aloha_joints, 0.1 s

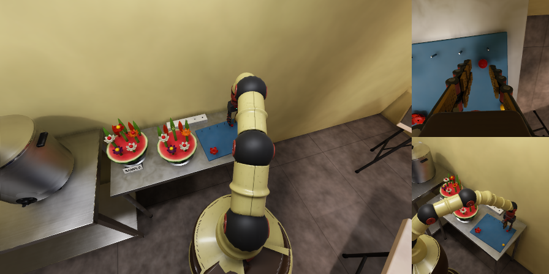R joints 43 51 22 59 1 48 -24, 574 -501 70, 0 1 -100, -34 -94 -1, 33. Torso joints 299. Camera 39 138 983, 47 -36 -81, -60 -80 0
[0.748, 0.882, 0.393, 1.029, 0.010, 0.837, -0.410, 0.25, 0.299]

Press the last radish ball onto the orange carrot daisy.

[0.752, 0.893, 0.393, 1.020, 0.003, 0.824, -0.412, 0.25, 0.299]
